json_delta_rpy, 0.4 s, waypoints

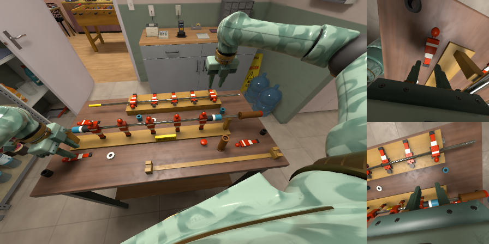R 507 -345 212, 18 -5 -98, -28 -96 0, 35. L 515 299 57, -4 -19 -98, 99 -16 -1, 35. Base. Head -23 50. Camera 125 -30 523, 59 -25 -77, -39 -92 0

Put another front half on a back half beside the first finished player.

{"right": {"position": {"x": 0.1, "y": 0.1, "z": -0.1}}, "left": {"position": {"x": -1.3, "y": -2.3, "z": -41.1}, "rotation": {"roll": 0.4, "pitch": -0.1, "yaw": -0.5}}, "base": {"forward": 0.1, "left": 0.0, "turn_left": 0.0}}
